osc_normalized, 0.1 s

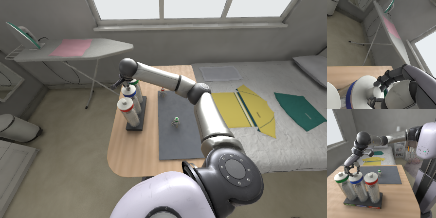R 590 10 289, 1 -1 -100, 96 28 0, 19, tips 13 23 104, 20 53 106, 5 54 105, -8 34 52. Base. Head -21 57. Camera 118 -26 734, 50 -19 -84, -36 -93 0

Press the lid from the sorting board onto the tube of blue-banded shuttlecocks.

[0.002, -0.001, 0.007, 0.000, 0.000, 0.000, 0.89, 0.003, -0.013, 0.006, 0.000, 0.000, 0.000, 0.000, 0.000, 0.000, 0.000, 0.000, 0.000, 0.000, 0.000, 0.000, 0.000, 0.000]
